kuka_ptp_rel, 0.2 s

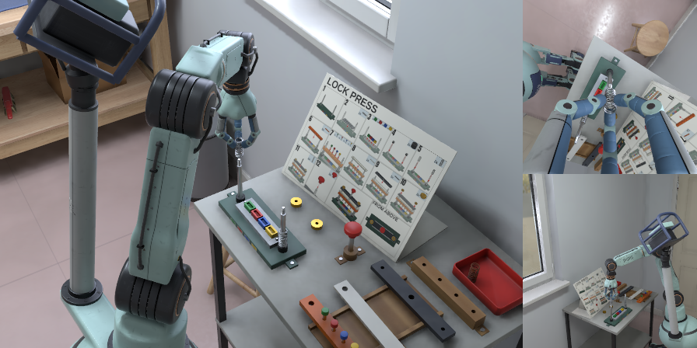R joints -39 3 98 -8 69 46, 340 258 1014, 1 0 -100, 100 -9 1, 15, tips 0 -15 146, 13 8 146, -15 8 146. Torso joints 149. Base. Camera -353 -783 1990, 45 61 -65, 81 -59 0

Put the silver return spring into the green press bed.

PTP_REL {A1 -0.03, A2 0.25, A3 -0.03, A4 -0.08, A5 0.06, A6 0.10}
GRIP(0.3)
SET_middle({middle_x -1.3, middle_y -0.6, middle_z -0.2})
